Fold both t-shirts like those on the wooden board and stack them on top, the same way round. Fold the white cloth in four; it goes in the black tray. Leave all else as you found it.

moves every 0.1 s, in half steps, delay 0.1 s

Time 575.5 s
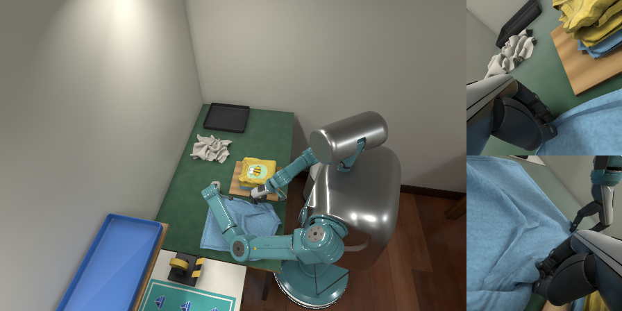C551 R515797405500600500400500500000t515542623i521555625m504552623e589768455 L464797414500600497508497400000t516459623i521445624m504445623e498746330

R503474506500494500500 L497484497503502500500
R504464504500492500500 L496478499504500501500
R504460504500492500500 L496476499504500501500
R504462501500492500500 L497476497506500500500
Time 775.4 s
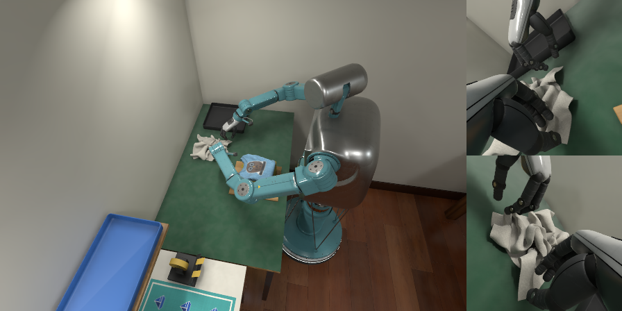C551 R478789510495600499405495470023t515528624i521565626m504566626e570735545 L467789473500600504515504401019t515470625i521436625m504436625e502737385

hold
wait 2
L501498501
hold
hold
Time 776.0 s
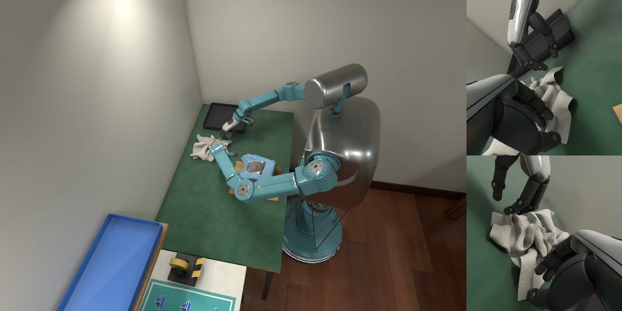C551 R478789510495600499405495470023t515528624i521565626m504566626e570735545 L467789474499600504515504401019t515470625i521436625m504436625e502737385

hold
R499502499 L500500500499504499500
R499504499500500497500 L500502503499510499500
R497510497500498497500 L499508504497516500500
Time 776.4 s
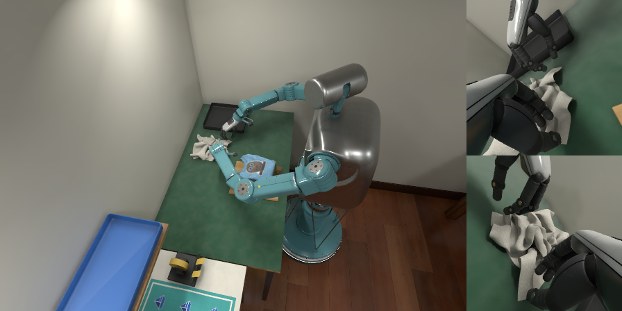C551 R478789510495600499405495470023t515528624i521565626m504566626e570735545 L467789474500600503513503401019t515470625i521436625m504436625e502737385

R496514499501498496500 L500516503497518500500
R497520497501498496500 L500520503497518500500
R499522499 L500522503500516500500
R500524500 L500522500500510500500
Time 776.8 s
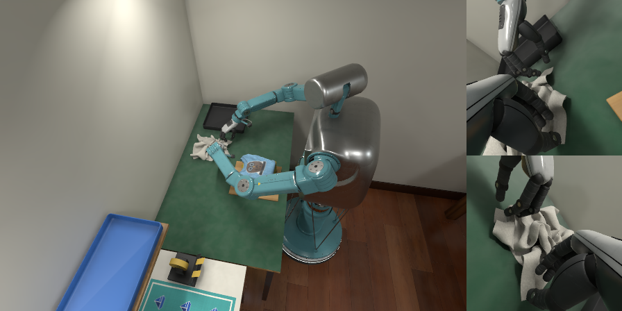C551 R477793510498600499405498469023t515528624i521565626m504566626e568736544 L467793474500600502500502400019t515470625i521436625m504436625e503737389

R500520500 L501522499
R500512500 L500514500
R500506500
R500502500
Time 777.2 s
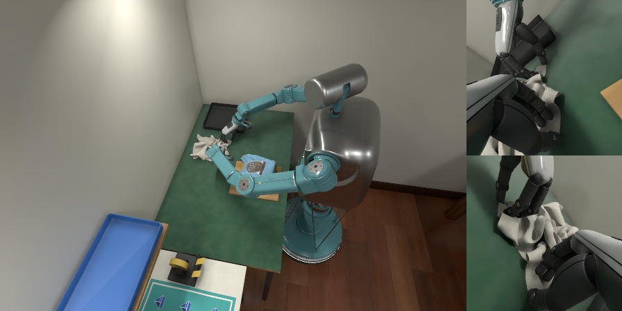C551 R477796510498600499405498469022t515528624i521565626m504566626e568737542 L467796474500600502497502400019t515470625i521436625m504436625e504738392

hold
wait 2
R500502500 L500504500
R500504500 L500506500
L500506500
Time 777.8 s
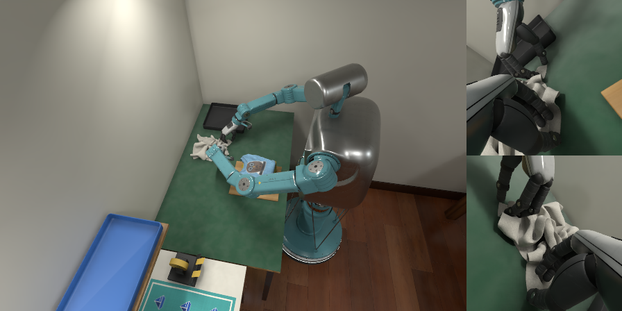C551 R477796510498600499405498469022t515528624i521565626m504566626e568737542 L467796474500600502497502400019t515470625i521436625m504436625e504738392

R500504500i500500499 L500504500
R500504500 L500506500
R500504500 L500506500m500499501
hold
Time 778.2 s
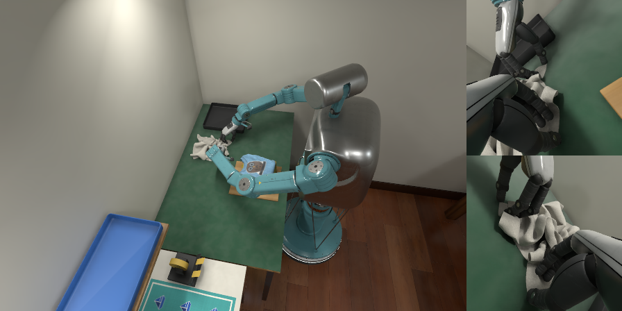C551 R477797510498600499405498469022t515528624i521565625m504566626e568738542 L467797474500600502497502400019t515470625i521436625m504437625e504738392

R500504500i500501501
Rm500499499
R500506500 L500508500
Lm500498501
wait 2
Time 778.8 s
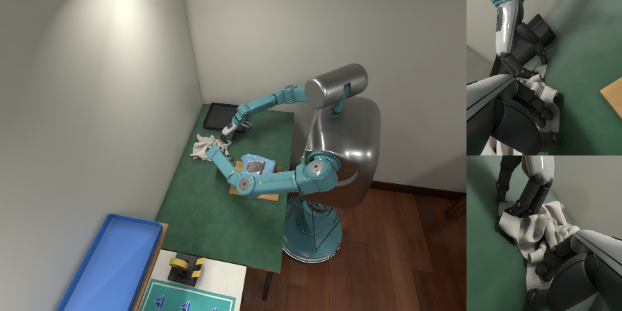C551 R477797510498600499405498469022t515528624i521565625m504565625e568738542 L467797474500600502497502400019t515470625i521436625m504437625e504738392

Rt500502500i500499500 Lt500497499i500502499m500499500
Rt501508498i500495499m500498500 L500506500t501493498i500504499m500501500
Rt501514496i500491498m500496499 Lt501490497i500506498m500502499
Rt501516496i500491498m500496499 Lt501489497i500506498m500503499
Ri500493498m500496499 Lt501490497i500507498m500503499
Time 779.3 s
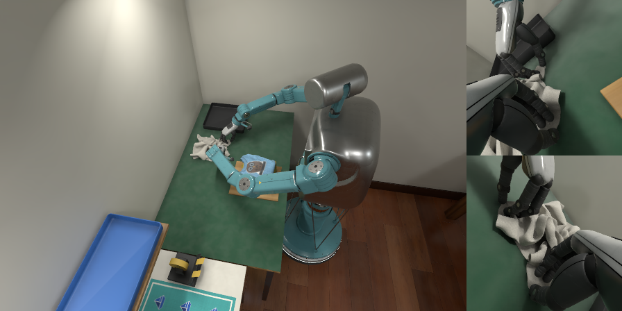C551 R477797510498600499405498469009t516537622i521559624m504563624e568738542 L467797475500600502497502400009t516463622i521440624m504439624e504738392

Rm500496499 L500506497t501492498
hold
R500504500t500501500m500498500 Li499503499m500503500
Rt500498501i500499500m500500501 L500506497t500498500i499502500
R500506500t500497502i500500501 Lt500501500i500501500m500502500
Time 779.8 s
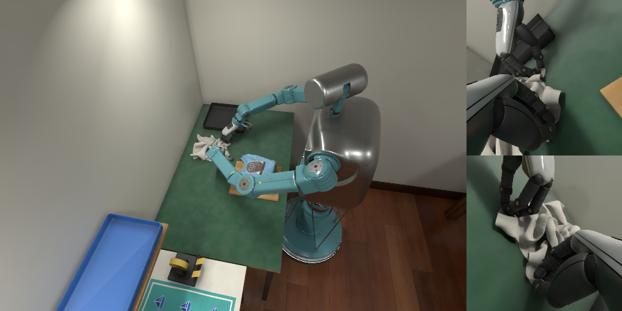C551 R477797510498600499405498469002t516541622i521557624m504559624e568738542 L467797475500600502497502400000t516456621i520445623m504441624e504739392

Rt500496502i500501501m500501501 L500508497t499503501i500500501m500501501
Rt499496501 Lt499504502i500499501m500500501
Ri500502501 Lt500502501
Rt499495501i500503501 Li500499500m500501500
R501506501t500497501m500502501 L500508497t500496499i500502500m500502500
Rt500501500i499500500m500500501
Rt501506499i500497499m500499500 Lt501495498i500503499m500503499
Rt501508498i500495499m500498500 Lt501497499m500503500
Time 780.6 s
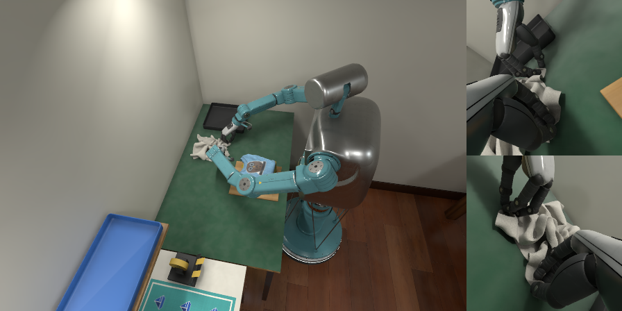C551 R477797510498600499405497469005t516538623i521557624m504559624e568738542 L467797475500600502497502400000t515458622i521446624m504442624e504739392

Rt501510497i500494498m500497499 Lt501495498i500504498m500504499
Rt501509497i500494498m500497499 Lt501494498i500505498
Rt501510497i500493498m500497499 Lt501494498
hold
Rm500497499 Lt501495498
R501506499t500511496i499492497m500497499 L500508497i499505498
hold
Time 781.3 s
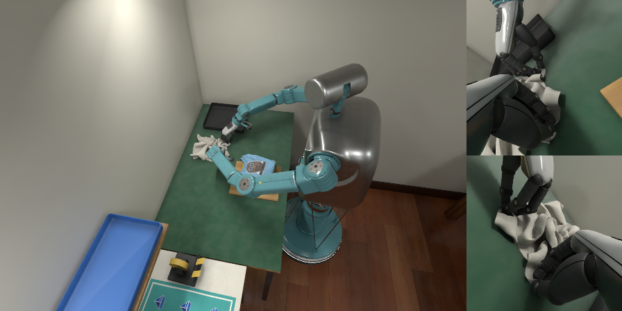C551 R477797510497600499405497469000t516541623i521556625m504556624e568738542 L467798475500600502497502400000t515454621i520447623m504445623e504739392

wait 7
R501496501 L499500496
R501486501 L500490494
R499476501 L499480496
R499474501 L500474497t502495498m500501500
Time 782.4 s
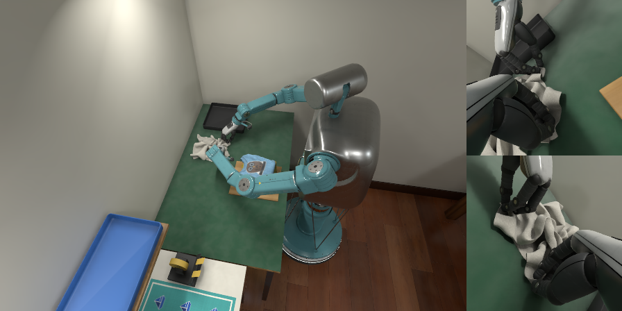C551 R477796510498600499405498469000t516541623i521556625m504556624e568737542 L467796474500600502497502400000t514454621i520446623m504445623e504739392

R500474503 L500474497
R500478503 L499478499
R500486503 L500486500t501505504i501499502m500501502
Lm500502502
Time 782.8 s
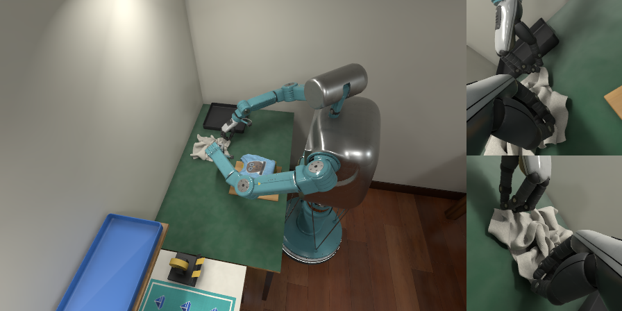C551 R477791511498600499405498469000t516541623i521556625m504556624e568735544 L467791474500600502498502400000t514455621i520446624m504446623e503737390

Lt501503502i501501501m500503501
L500500500t501499500i500505500m500503500
Lt501495498i500503499m500501499
Lt501490497i499506498m500502499
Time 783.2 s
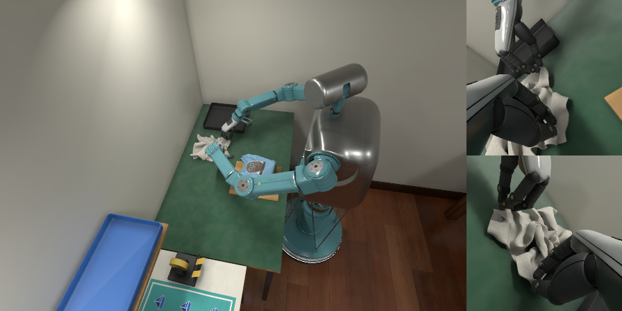C551 R477790511498600499405498469000t516541623i521556625m504556624e568735544 L467791474500600502497502400000t515458624i521447626m504449625e503737390

Lt501486495i499507496m500503498
Lt501496499i500502499m500501500
Lt501498500i500501499
hold
Rm500497499
hold
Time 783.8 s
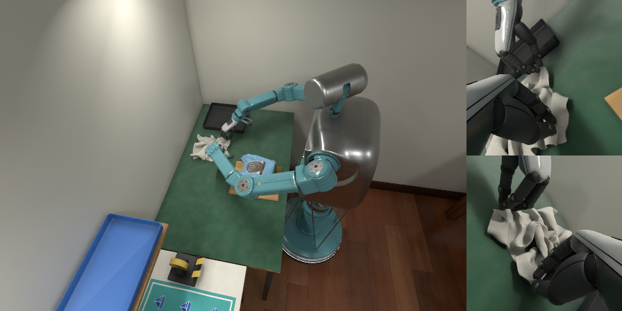C551 R477790511498600499405498469000t516541623i521556625m504555624e568735544 L467791474500600502497502400000t515456624i521446625m504449625e503737390

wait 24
L500500503500504500500t501498499
L500500503500506500500t501500500i500502500m500499500
L501500504500508500500t500506500i500497500m500495500
L500500506500508500500i500499500m500496500
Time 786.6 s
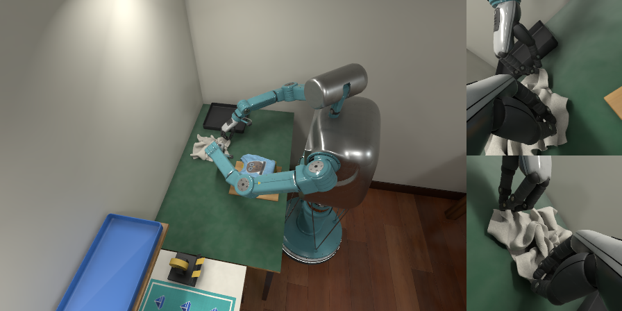C551 R477790511498600499405498469000t516541623i521556625m504555624e568735544 L468791474500600502495502400000t515457624i521446625m504448625e503736391

L499500504500508500500t500510500i500493500m500492500
L499498504500508500500t500504500i500498500m500497500
L501500504500508500500t500507500i500494500m500493500
L501500504500508500500t500503500i500498500m500497500
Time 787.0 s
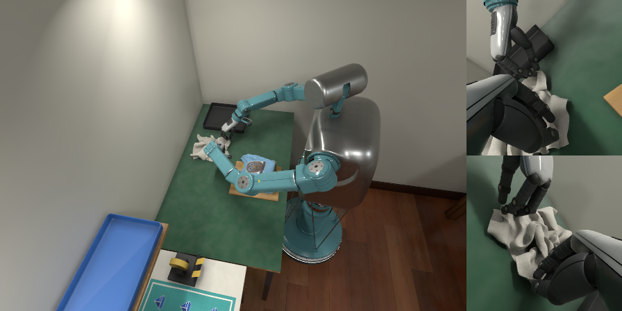C551 R477790511498600499405498469000t516541623i521556625m504555624e568735544 L467791475500600502488502401008t515465624i521441625m504441625e503736393

L499500504500508500500t500508500i500493500m500493500
L499500504500508500500t500503500i500497500m500498500
L501500504500508500500t500507500i500493500m500494500
L501500504500508500500
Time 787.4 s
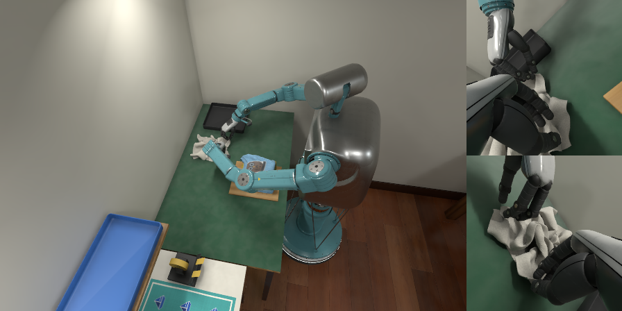C551 R477790511498600499405498469000t516541623i521556625m504555624e568735544 L468791476501600502483502402020t515471624i521436625m504436625e503735396

Lm500496500
hold
hold
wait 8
L500508500
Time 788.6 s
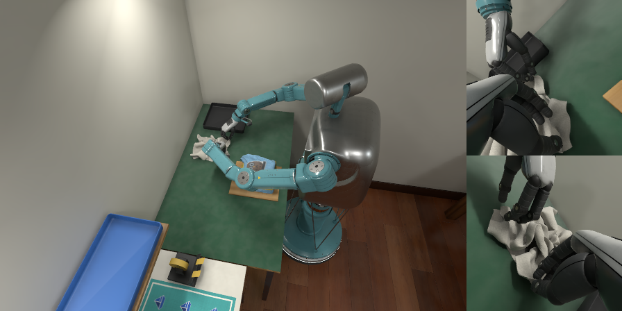C551 R477790511498600499405498469000t516541623i521556625m504555624e568735544 L468791476501600502480502402029t515475624i521431625m504431625e503734398

L499514501
L500516503
L500516503500500503500
L500516503
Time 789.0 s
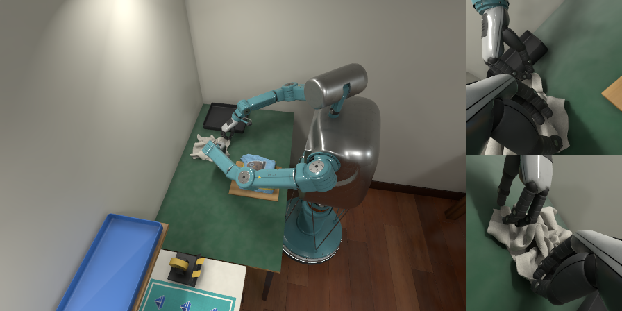C551 R477790511498600499405498469000t516541623i521556625m504555624e568735544 L468794477501600502480502402029t515475624i521431625m504431625e504735399

L500516503
hold
hold
hold
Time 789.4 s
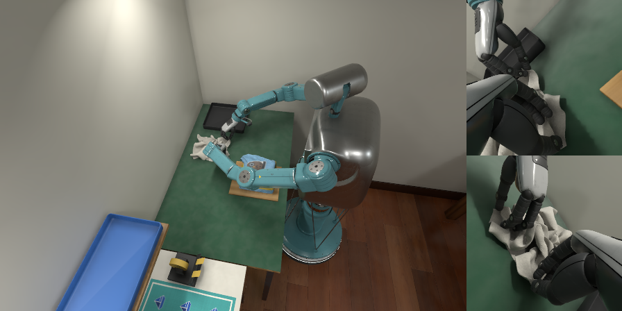C551 R477790511498600499405498469000t516541623i521556625m504555624e568735544 L468796477500600502480502402029t515475624i521431625m504431625e505736400

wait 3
L500502500
L500504500
L500506500
L500506500
L500506500
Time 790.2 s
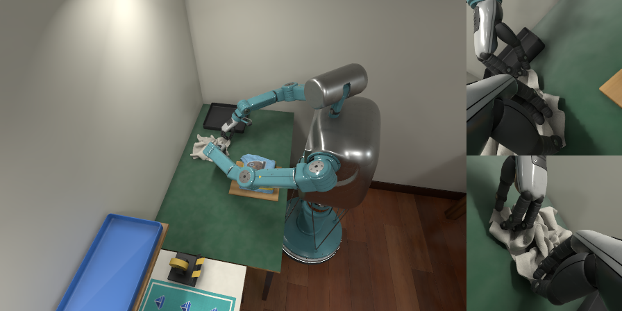C551 R477790511498600499405498469000t516541623i521556625m504555624e568735544 L467797477500600502480501402028t515475624i521431625m504431625e505736401

L500506500
L500508500
hold
Lt501500501
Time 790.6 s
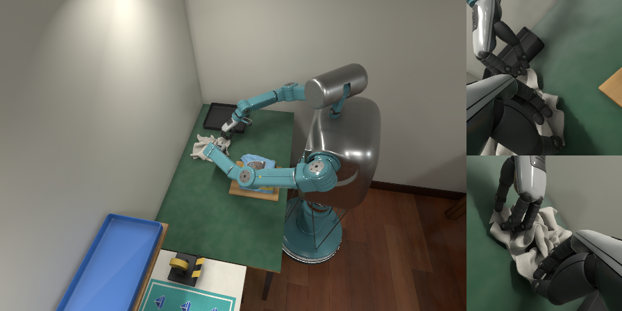C551 R477790511498600499405498469000t516541623i521556625m504555624e568735544 L467797477499600502480502402029t515475624i521432625m504432625e505736401

hold
L501506499
hold
hold
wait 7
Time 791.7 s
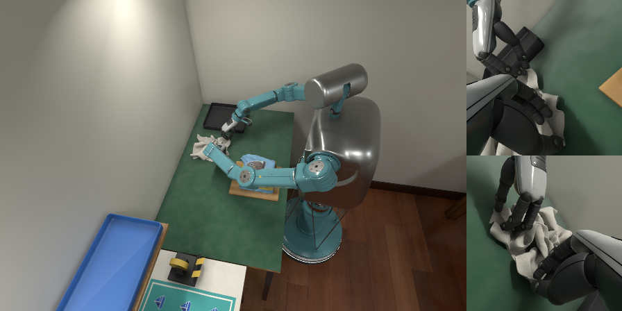C551 R477790511498600499405498469000t516541623i521556625m504555624e568735544 L467797477499600501480501402029t515475625i521431625m504431625e505736401

hold
hold
Lt501500499
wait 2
L500506500t502499500
Lt501499500
Lt501495500i499503500m500501500
Lt501491499i499506499m500503500
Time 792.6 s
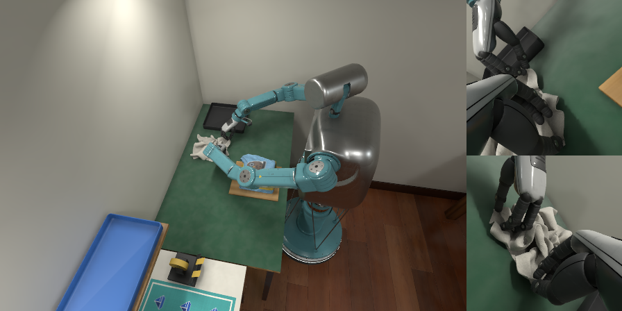C551 R477790511498600499405498469000t516541623i521556625m504555624e568735544 L467797477499600502480501402029t515476624i521432625m504431625e505736401

hold
Lt501491498m500503499
Lt500495499m500502500
Lt500499500i501500500
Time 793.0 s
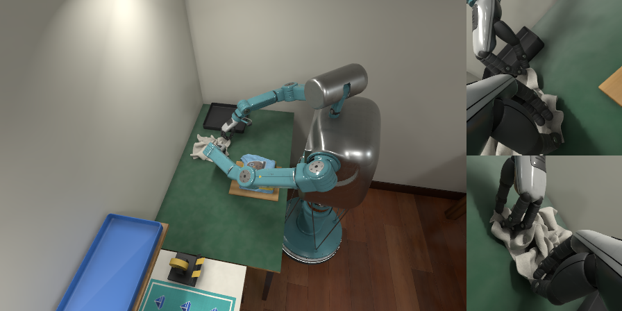C551 R477790511498600499405498469000t516541623i521556625m504555624e568735544 L467797477499600501480501402020t515470623i521437624m504434625e505736401

Lt500501501i500499501
Lt500502501
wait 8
Lt500503500i500498500
Lt500503501
L501508499i500497501m500499501
Lt500501501i500499501m500501500
L500508497t500497500i500502500
Lt501491498i500506499m501504499
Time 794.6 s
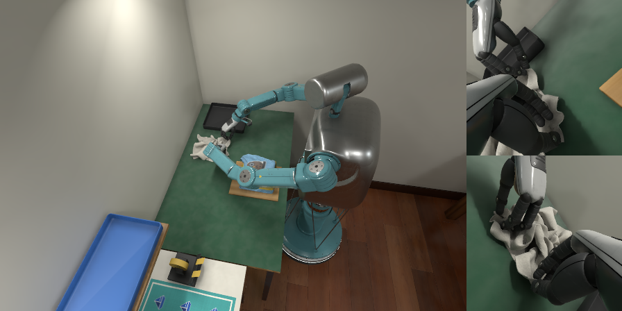C551 R477790511498600499405498469000t516541623i521556625m504555624e568735544 L468797477499600502480502402019t515469624i521436625m504435625e505736401

Lt501486496i500510497m501506498
Lt501486496
L501506499t501490497m500504499
L500504497i500504499m500503500
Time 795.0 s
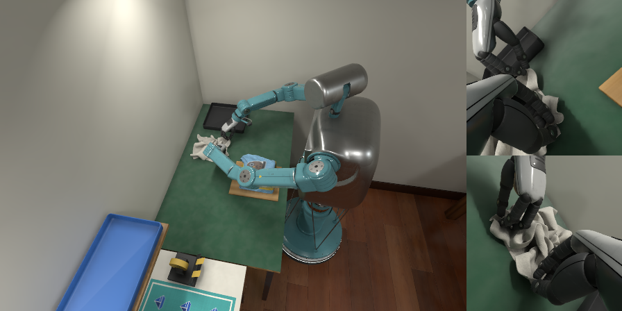C551 R477790511498600499405498469000t516541623i521556625m504555624e568735544 L468798478500600502480502402003t516460622i521443623m505440624e505736401

L500506497i500505499
Lt501494498m500503500
L500508497t501493498i500506498m500503499
Lm500503499
Li499506498m500503499
hold
Lt501493497
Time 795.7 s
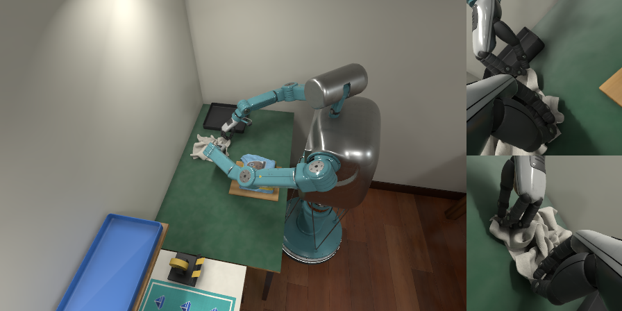C551 R477790511498600499405498469000t516541623i521556625m504555624e568735544 L468798477500600502480502402000t515459622i521443624m504443624e505736401

Li500507498
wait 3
Lt501492498
hold
Lm500502500
Li499507498m500503499
Lt501492497
Li499508498
Lt502491497m500503499
hold
Lm500504499
Li500508497
hold
hold
Lt502490496
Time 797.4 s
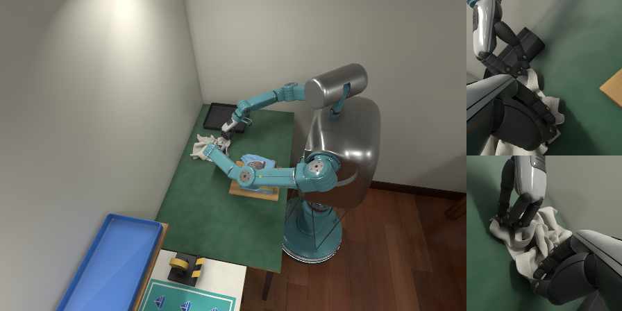C551 R477790511498600499405498469000t516541623i521556625m504555624e568735544 L468797478500600502480502402000t515459622i521444625m504445624e505736401

Li499508497
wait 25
R500498500 L500502497
R500494500 L500496494
R499492501 L499486496
R500490500 L499480496500498500500
R500490500 L500476497500496500500
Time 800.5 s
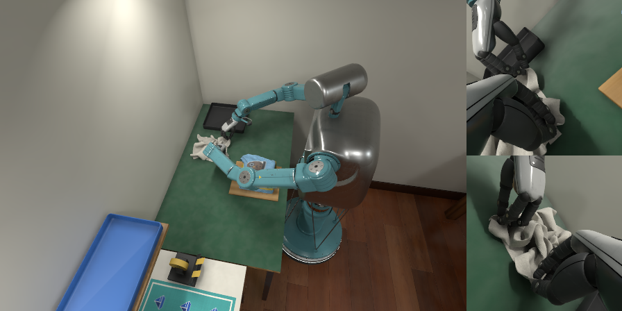C551 R477789511498600499405498469000t516541623i521556625m504555624e568735544 L468796477500600502480502402000t515459622i521444625m504445624e505736400

R500490500 L500478497500492500500
R500490500 L500478497500490500500
R500490500 L500480497501490499500
R500490500 L500482497501490499500
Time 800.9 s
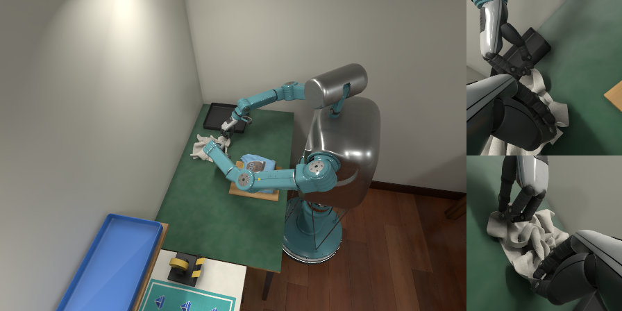C551 R477787511498600499405498469000t516541623i521556625m504555624e568734545 L467791476499600502485502401000t515458622i521444625m504445624e503735396

R500492500 L501482496501490499500
R501492501 L501484496501490499500
R501492501 L501486496500490500500
R501492501 L501486496500490500500
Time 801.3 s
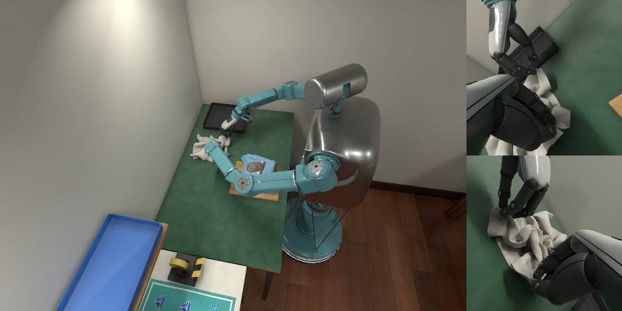C551 R477785511498600499405498469000t516541623i521556625m504555624e568733545 L468787475500600503492503400000t515458622i521444625m504445624e502735392

R500494503 L500488497500492500500
R499496501 L500492497501494499500
R499498501 L500494497501496499500
hold
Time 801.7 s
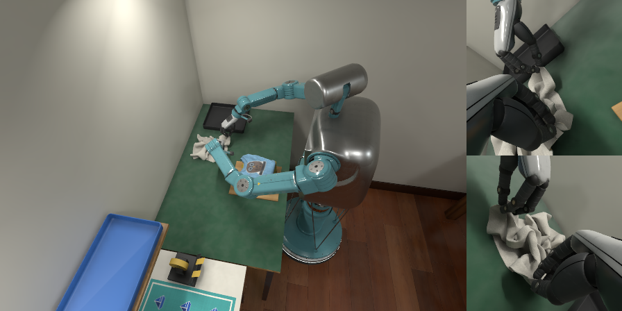C551 R477784511498600499405498469000t516541623i521556625m504555624e568733546 L468785475500600503498503400000t515458622i521444625m504445624e502735389

L500500500
hold
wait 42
R501490499500500503500 L500490494500496503500
R501480499 L501480487501494504500
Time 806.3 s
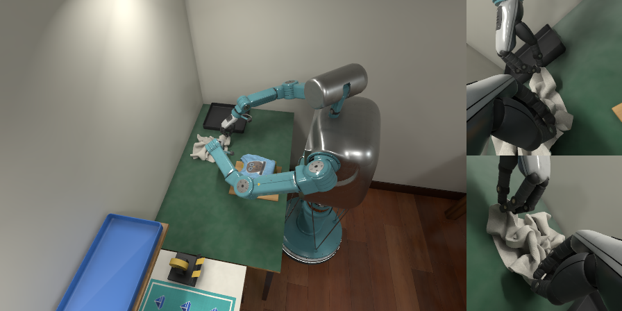C551 R477784511498600499405498469000t516541623i521556625m504555624e568733546 L468785475500600503499503400000t515458622i521444625m504445624e502735389

R501470499500498506500 L503468480503494506500
R501462499501496507500 L503462477503492506500
R501458499501496510500 L501458476503492506500
R503458497500498508500 L501456476504492507500e491484458
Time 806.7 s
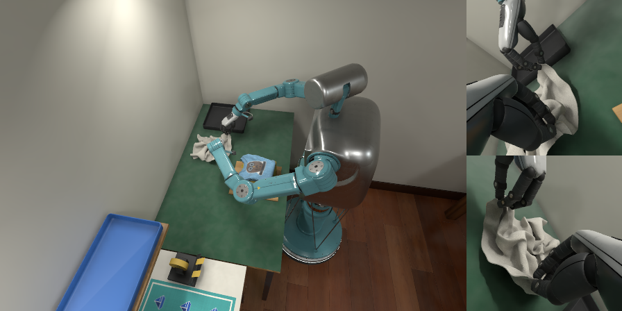C551 R477778511494600500406494467000t516541623i521556625m504555624e569731547 L468779471496600505504505400000t515458622i521444625m504445624e501735382

R503460497500498508500 L501456476504490507500
R501458496501496510500 L501456476504490507500
R500456497503496511500 L501458476506492508500
R503456497501494513500 L501456479504492510500
